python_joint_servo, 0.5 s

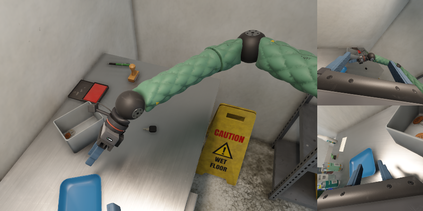R joints 74 45 -80 103 -100 39 38, 864 -62 986, 41 67 -62, 43 -74 -52, 44. L joints 39 30 -5 132 -106 71 23, 672 155 1297, 54 -83 -13, -75 -55 37, 110. Torso joints 678. Camera 536 178 1648, 23 -59 -77, -94 -34 -2
right.servo_j([1.291, 0.786, -1.397, 1.795, -1.737, 0.679, 0.672])
right.gripper.move(0.044)
left.servo_j([0.688, 0.515, -0.082, 2.298, -1.850, 1.237, 0.400])
left.gripper.move(0.110)
torso.move(0.678)

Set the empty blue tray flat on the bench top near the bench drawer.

right.servo_j([1.335, 0.847, -1.363, 1.854, -1.679, 0.731, 0.672])
right.gripper.move(0.110)
left.servo_j([0.687, 0.514, -0.083, 2.296, -1.851, 1.236, 0.398])
